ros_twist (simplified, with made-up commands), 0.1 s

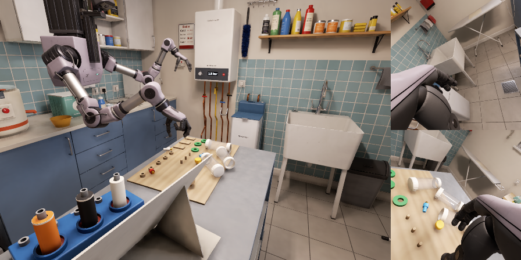R 620 -378 177, 1 0 -100, 99 10 1, 51, tips 15 14 124, 23 79 125, 5 80 125, -11 40 66, -27 38 60. L 592 424 423, 0 0 -100, -100 0 0, 96, tips 15 12 123, 26 -105 124, 5 -106 125, -16 -106 122, -40 -102 103. Base. Camera 702 -1232 496, 0 94 -33, 100 1 1

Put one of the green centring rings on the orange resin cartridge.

right_twist: {linear: {x: 0.058, y: 0.131, z: -0.002}, angular: {x: 0.00, y: 0.00, z: 0.40}}
right_gripper: {position: 0.051}
right_thumb: {thumb_x: 0.000, thumb_y: 0.000, thumb_z: 0.000}
right_index: {index_x: 0.000, index_y: 0.000, index_z: 0.000}
right_middle: {middle_x: 0.000, middle_y: 0.000, middle_z: 0.000}
right_ring: {ring_x: 0.000, ring_y: 0.000, ring_z: 0.000}
right_little: {little_x: 0.000, little_y: 0.000, little_z: 0.000}
left_twist: {linear: {x: 0.000, y: 0.000, z: 0.000}, angular: {x: 0.00, y: 0.00, z: 0.00}}
left_gripper: {position: 0.096}
left_thumb: {thumb_x: 0.000, thumb_y: 0.000, thumb_z: 0.000}
left_index: {index_x: 0.000, index_y: 0.000, index_z: 0.000}
left_middle: {middle_x: 0.000, middle_y: 0.000, middle_z: 0.000}
left_ring: {ring_x: 0.000, ring_y: 0.000, ring_z: 0.000}
left_little: {little_x: 0.000, little_y: 0.000, little_z: 0.000}
cmd_vel: {linear: {x: 0.000, y: 0.000}, angular: {z: 0.00}}
